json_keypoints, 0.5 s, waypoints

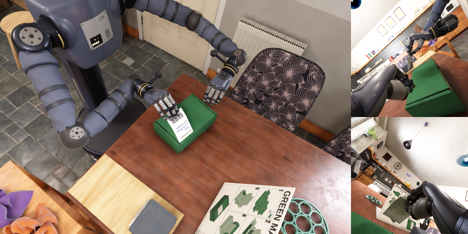R 543 -56 933, 87 -15 -47, 46 -8 88, 0, tips 16 42 123, 21 53 125, 4 54 125, -13 52 121, -28 52 109. L 589 124 877, 0 -50 -86, 0 86 -50, 0, tips 14 -48 122, 22 -51 126, 5 -50 125, -13 -50 122, -27 -53 109. Base. Camera 775 -443 1612, -28 47 -84, 81 59 6
{"right": {"points": [439.0, -37.3, 989.7, 538.5, -55.0, 924.3, 547.8, -56.6, 941.9], "thumb": [15.5, 42.2, 122.6], "index": [21.1, 53.4, 124.6], "middle": [4.1, 53.6, 124.6], "ring": [-12.7, 51.8, 121.0], "little": [-27.7, 51.8, 109.3]}, "left": {"points": [588.4, 183.9, 980.3, 588.7, 132.3, 871.5, 588.7, 115.0, 881.6], "thumb": [14.3, -47.6, 121.9], "index": [22.3, -50.9, 125.8], "middle": [5.0, -50.2, 125.2], "ring": [-12.7, -50.4, 122.0], "little": [-27.1, -53.1, 109.2]}, "base": [0.0, 0.0, 0.000]}

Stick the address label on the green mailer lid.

{"right": {"points": [441.1, 22.7, 969.5, 541.3, 8.9, 904.2, 550.6, 7.5, 921.9], "thumb": [16.2, 49.0, 119.4], "index": [20.4, 48.6, 122.4], "middle": [4.7, 51.7, 123.8], "ring": [-12.6, 51.7, 121.3], "little": [-27.8, 52.3, 109.3]}, "left": {"points": [588.7, 183.4, 979.8, 588.9, 131.8, 871.1, 588.9, 114.5, 881.1], "thumb": [19.3, -72.1, 108.3], "index": [19.6, -32.3, 116.8], "middle": [5.1, -41.7, 120.8], "ring": [-12.7, -50.5, 122.0], "little": [-27.1, -53.1, 109.1]}, "base": [0.2, 0.0, 0.000]}
